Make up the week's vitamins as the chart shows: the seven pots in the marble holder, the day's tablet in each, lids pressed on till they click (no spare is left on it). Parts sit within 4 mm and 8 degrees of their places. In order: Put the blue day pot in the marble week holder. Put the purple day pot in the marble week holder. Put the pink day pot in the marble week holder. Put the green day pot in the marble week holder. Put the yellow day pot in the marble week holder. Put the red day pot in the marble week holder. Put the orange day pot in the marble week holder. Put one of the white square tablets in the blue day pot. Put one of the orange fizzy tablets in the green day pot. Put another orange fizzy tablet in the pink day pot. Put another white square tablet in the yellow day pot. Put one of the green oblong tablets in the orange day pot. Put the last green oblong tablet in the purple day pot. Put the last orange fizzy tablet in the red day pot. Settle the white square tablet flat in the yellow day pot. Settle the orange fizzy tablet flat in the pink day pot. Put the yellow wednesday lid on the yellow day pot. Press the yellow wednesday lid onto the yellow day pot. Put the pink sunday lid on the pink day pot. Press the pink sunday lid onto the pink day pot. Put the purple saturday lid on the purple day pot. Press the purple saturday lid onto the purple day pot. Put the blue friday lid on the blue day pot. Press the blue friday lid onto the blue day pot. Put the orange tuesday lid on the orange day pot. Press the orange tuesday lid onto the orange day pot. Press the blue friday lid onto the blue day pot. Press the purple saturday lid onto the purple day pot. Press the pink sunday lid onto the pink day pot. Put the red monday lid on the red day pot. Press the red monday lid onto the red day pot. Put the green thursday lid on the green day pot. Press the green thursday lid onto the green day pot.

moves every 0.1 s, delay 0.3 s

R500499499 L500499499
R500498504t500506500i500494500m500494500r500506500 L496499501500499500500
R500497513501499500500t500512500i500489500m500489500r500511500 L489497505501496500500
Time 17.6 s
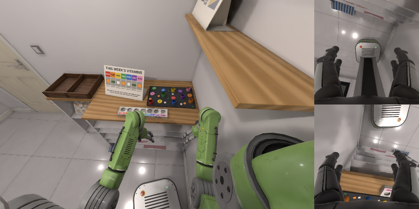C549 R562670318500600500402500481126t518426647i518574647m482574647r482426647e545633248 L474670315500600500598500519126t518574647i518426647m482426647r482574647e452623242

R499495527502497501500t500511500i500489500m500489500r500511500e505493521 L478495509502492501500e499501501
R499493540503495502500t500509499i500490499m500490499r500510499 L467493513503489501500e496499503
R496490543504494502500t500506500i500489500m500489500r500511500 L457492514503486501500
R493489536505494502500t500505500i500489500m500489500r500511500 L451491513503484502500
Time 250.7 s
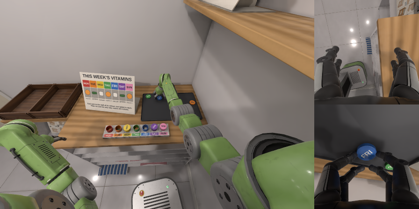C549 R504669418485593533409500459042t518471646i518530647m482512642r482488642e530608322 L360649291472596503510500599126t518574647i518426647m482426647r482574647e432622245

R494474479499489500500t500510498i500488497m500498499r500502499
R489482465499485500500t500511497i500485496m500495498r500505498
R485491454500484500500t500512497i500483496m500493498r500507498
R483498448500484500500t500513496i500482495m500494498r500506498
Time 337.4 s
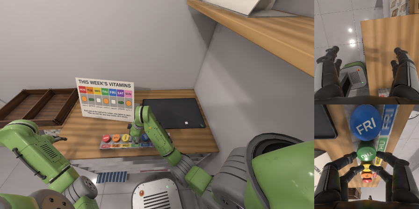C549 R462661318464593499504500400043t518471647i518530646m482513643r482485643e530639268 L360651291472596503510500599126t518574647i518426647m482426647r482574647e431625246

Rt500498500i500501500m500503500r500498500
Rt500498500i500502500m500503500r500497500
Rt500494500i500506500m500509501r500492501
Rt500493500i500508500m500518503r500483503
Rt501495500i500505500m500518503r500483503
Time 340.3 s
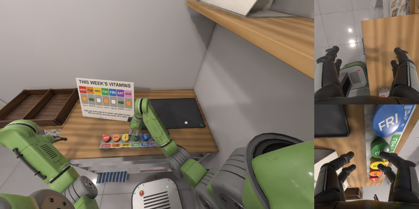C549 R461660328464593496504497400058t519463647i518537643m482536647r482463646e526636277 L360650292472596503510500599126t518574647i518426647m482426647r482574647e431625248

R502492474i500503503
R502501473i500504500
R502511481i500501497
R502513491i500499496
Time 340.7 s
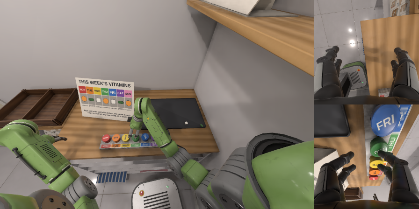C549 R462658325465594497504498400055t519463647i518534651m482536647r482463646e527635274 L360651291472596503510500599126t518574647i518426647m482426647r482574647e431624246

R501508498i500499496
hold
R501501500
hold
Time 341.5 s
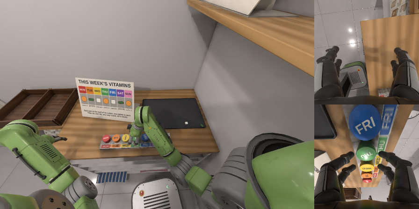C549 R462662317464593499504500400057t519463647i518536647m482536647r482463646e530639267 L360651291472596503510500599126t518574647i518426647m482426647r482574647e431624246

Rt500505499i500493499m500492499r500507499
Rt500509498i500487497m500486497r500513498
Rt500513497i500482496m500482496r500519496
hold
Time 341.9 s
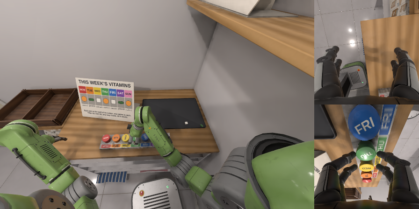C549 R462661317464593499504500400048t519468647i518532647m482532647r482468646e530639268 L360650291472596503510500599126t518574647i518426647m482426647r482574647e431625246

R501498499t500514497i500482496m500490498r500510498
R501496499
R501494499
R501493499m500500499r500501500
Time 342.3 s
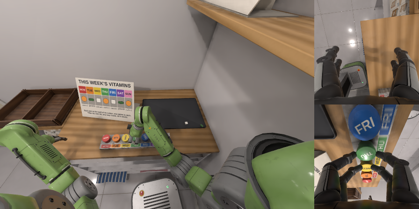C549 R462661317464593499504500400042t519470646i518529646m482516643r482484643e530639268 L360650291472596503510500599126t518574647i518426647m482426647r482574647e431625246

R501494499t500511498i500484496m500503501r500497501
R501496499t500509498i500486497m500505502r500495502
Rt500508498i500488497m500506502r500494502
Rt500508498i500489497m500505501r500495501
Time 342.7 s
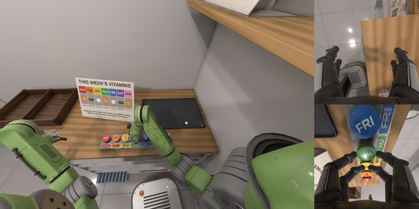C549 R462660317464593499503500400042t519471646i518529647m482511642r482488642e530638268 L360650291472596503510500599126t518574647i518426647m482426647r482574647e431625246

Ri500489498m500504501
Rt500509498i500487497m500499500r500500499
Rt500511497i500484496m500496499r500504499
Rt500513497i500482495m500494498r500506498
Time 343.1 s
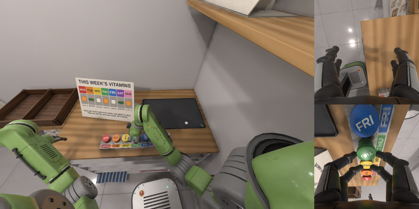C549 R462659317464593499504500400043t519471647i518529647m482517644r482483644e530638268 L360650291472596503510500599126t518574647i518426647m482426647r482574647e431625246

hold
R502502499t500512497i500483495m500499499r500502499
R502504499t500510498i500485497m500502501r500498501
R501506499t500509498i500486497m500503502r500496502
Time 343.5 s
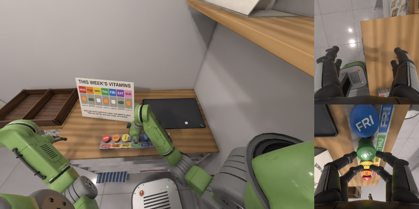C549 R462659317464593499504500400042t519471647i518529647m482514643r482486643e530638268 L360650291472596503510500599126t518574647i518426647m482426647r482574647e431625246

R501507499i500487497m500504501
R501504499t500509498i500488497r500497501
R501502499t500508498
hold
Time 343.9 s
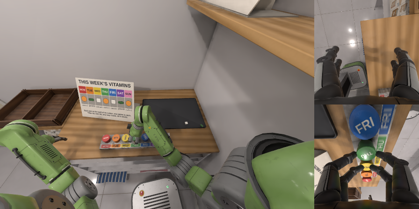C549 R462661317464593499504500400042t519471647i518529647m482515644r482484644e530639268 L360650291472596503510500599126t518574647i518426647m482426647r482574647e431625246

R501500499t500510498i500487497r500501500
Rt500512497i500485496m500497499r500503499
Ri500484496m500496499r500504499
Rt500509498i500488497m500497499r500502499
Rt500503499i500496499m500501500r500499500
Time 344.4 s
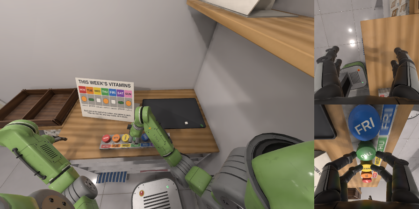C549 R462662317464593499504500400042t519470647i518529646m482517644r482482644e530639268 L360650291472596503510500599126t518574647i518426647m482426647r482574647e431625246

Rt500499500i500501500m500503501r500497501
Rt500498500i500501500m500504501r500496501
Rt500498500i500502500m500504501r500496501
Rt500498500i500502500m500504500r500496500
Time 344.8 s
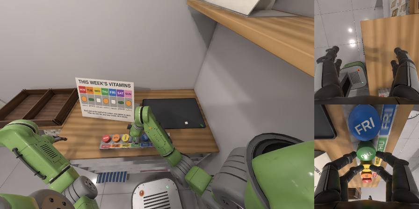C549 R462662317464593499504500400044t519470647i518529646m482515643r482485643e530639268 L360650291472596503510500599126t518574647i518426647m482426647r482574647e431625246

Rt500495500i500506500m500509501r500491501
Rt500490500i500511500m500518502r500482502
Rt500486500i500515500m500523502r500477502
Rt500484500i500517500m500524502r500477501
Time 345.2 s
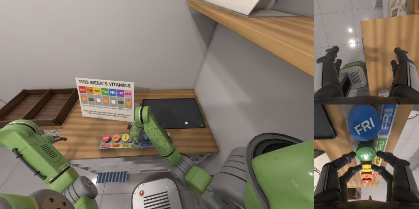C549 R462662317464593499504500400048t519467647i518531646m482519644r482480644e530639268 L360651291472596503510500599126t518574647i518426647m482426647r482574647e431625246

Rt500490500i500510500r500484500
Rt500496500m500509500
hold
Rt500501500
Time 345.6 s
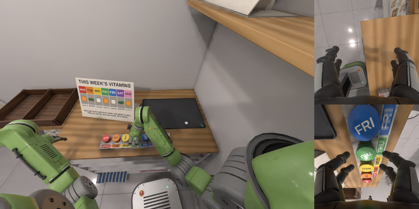C549 R462662317464593499504500400082t519451647i518548647m482544647r482456647e530639268 L360650291472596503510500599126t518574647i518426647m482426647r482574647e431625246

R501498500m500501500r500499500
R502488500
R504477503500501500500
R513475516500506500500
R523479530500511500500
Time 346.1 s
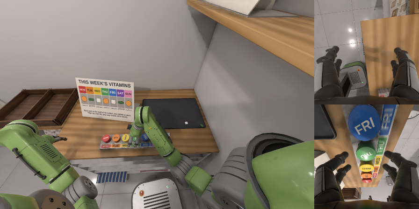C549 R462661317464593499504500400085t519449647i518550647m482550647r482450646e530639268 L360651291472596503510500599126t518574647i518426647m482426647r482574647e431625246

R531485538500514500500
R534489542500515500500
R535492544500516500500
R534492544500516500500
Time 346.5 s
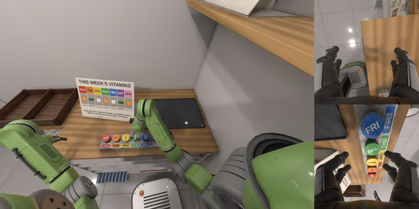C549 R467652324464593502495500400085t519450647i518550647m482550647r482450646e530635272 L360651291472596503510500599126t518574647i518426647m482426647r482574647e431625246

R535492544501516499500
R535492543501516499500
R534492542501515500500
R532492540501514500500
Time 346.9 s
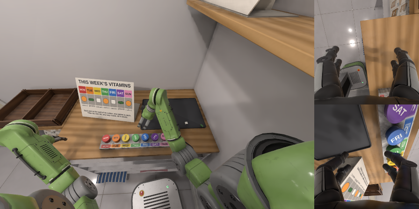C549 R481649343465593509473499404085t519450647i518550647m482550647r482450646e532632279 L360650291472596503510500599126t518574647i518426647m482426647r482574647e431625246

R526493533501512499500
R520495524501509499500
R511497512501505500500
hold
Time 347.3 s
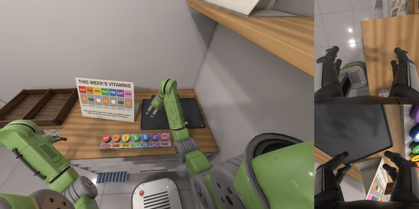C549 R495646361468593517453499412085t519450647i518550647m482550647r482450646e534629289 L360650291472596503510500599126t518574647i518426647m482426647r482574647e431625246

hold
hold
hold
hold
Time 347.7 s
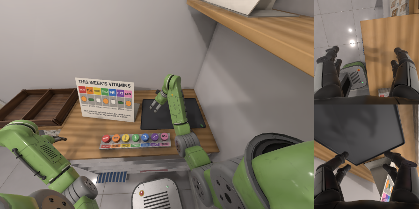C549 R500644368469593520445500416085t519450647i518550647m482550647r482450646e535628293 L360650291472596503510500599126t518574647i518426647m482426647r482574647e431625246

hold
hold
hold
hold
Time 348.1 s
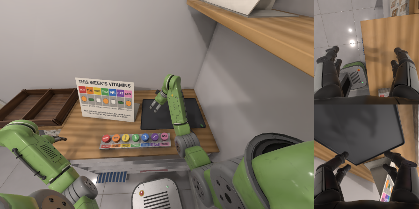C549 R500644368470593520446500416085t519450647i518550647m482550647r482450646e535628293 L360650291472596503510500599126t518574647i518426647m482426647r482574647e431625246

hold
hold
hold
hold
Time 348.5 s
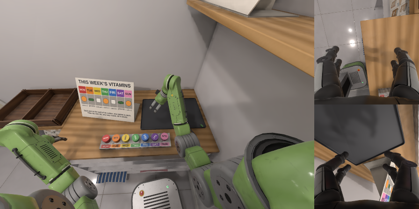C549 R500644368470593520446500416085t519450647i518550647m482550647r482450646e535628293 L360650291472596503510500599126t518574647i518426647m482426647r482574647e431625246

done
